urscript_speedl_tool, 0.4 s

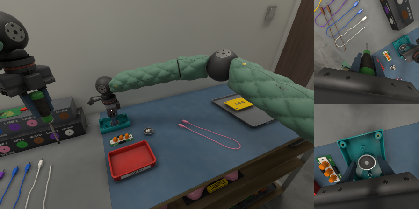R -246 463 617, 0 100 0, -39 0 92, 62. L -350 222 365, 0 100 0, 42 0 91, 29. Base. Camera 487, -2 51 86, 100 4 0

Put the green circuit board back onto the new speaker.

speedl(in_tool([-0.005, -0.060, -0.094, 0.00, 0.00, 0.00]), a=5) # right
rq_move(112) # right
speedl(in_tool([0.000, 0.000, 0.000, 0.00, 0.00, 0.00]), a=5) # left
rq_move(231) # left
set_base([0.000, 0.000, 0.000])
